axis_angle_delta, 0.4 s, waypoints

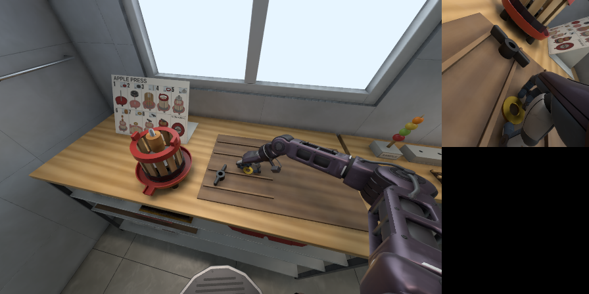R 507 -137 7, 0 0 -100, 37 93 0, 29, tips 13 11 91, 13 68 92, 5 37 62, -8 34 56, -18 33 50. Base. Camera 133 -6 526, 71 -3 -70, -4 -100 0

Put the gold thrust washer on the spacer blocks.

position: 0.0 0.0 -0.4; gripper: 2.5; thumb: 0.1 0.5 0.0; index: 0.1 -0.5 0.0; middle: 0.0 0.0 0.1; ring: 0.0 -0.1 0.0; little: 0.0 0.0 0.0
base: 0.0 0.0 0.0
